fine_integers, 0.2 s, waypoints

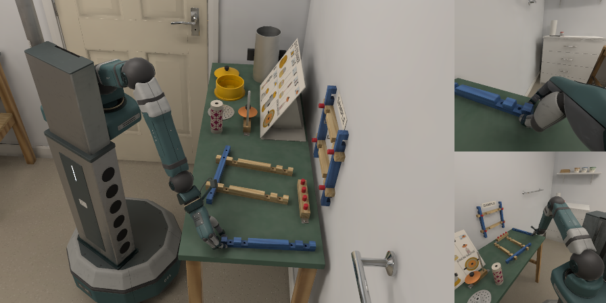R -98 -674 16, 35 -54 -76, -84 -55 0, 7, tips 15 31 124, 15 62 125, 6 44 73. Base. Camera -767 -1140 1095, 62 43 -65, 59 -81 2
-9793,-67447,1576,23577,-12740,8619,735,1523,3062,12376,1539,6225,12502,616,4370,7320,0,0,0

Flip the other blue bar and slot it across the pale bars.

-9816,-67439,1606,23576,-12750,8607,0,1520,3689,12247,1623,5565,12364,613,4364,7077,2,0,-3
